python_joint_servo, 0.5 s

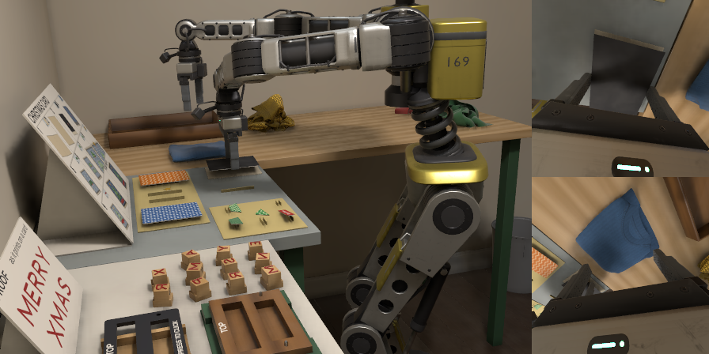R joints 92 15 -89 26 -91 93 -169, 628 -244 148, -1 0 -100, 0 -100 0, 110. L joints 86 -1 -104 66 -88 76 -91, 472 -54 29, 0 0 -100, 37 -93 0, 97. Torso joints 405. Base. Camera 100 1323 419, 19 -94 -30, -98 -19 -5
right.servo_j([1.602, 0.262, -1.547, 0.457, -1.585, 1.617, -2.947])
right.gripper.move(0.110)
left.servo_j([1.497, -0.026, -1.817, 1.147, -1.541, 1.319, -1.581])
left.gripper.move(0.097)
torso.move(0.405)
base.move(0.000, 0.000, 0.000)

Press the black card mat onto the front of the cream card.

left.servo_j([1.469, -0.032, -1.832, 1.128, -1.557, 1.297, -1.588])
left.gripper.move(0.091)
